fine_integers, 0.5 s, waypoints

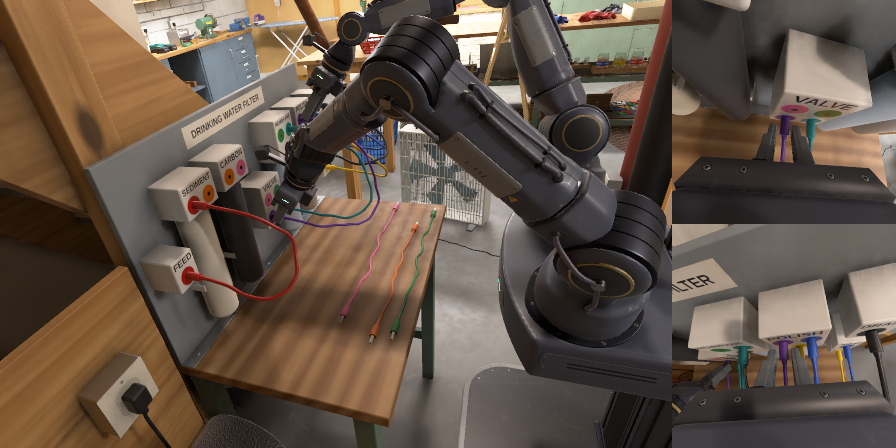R 648 -204 324, 57 14 -81, -1 -98 -18, 20. L 648 22 169, 57 -15 -81, -1 -98 18, 20. Base. Camera 211 716 613, 35 -78 -52, -94 -33 -12
64810,-20448,32434,-28351,889,-8947,2007,64842,2200,16869,28315,633,8934,2004,0,0,0

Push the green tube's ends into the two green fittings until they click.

57544,-20910,35434,-28988,3787,-9023,2007,59733,4628,18869,28885,3367,9166,2003,4,0,0
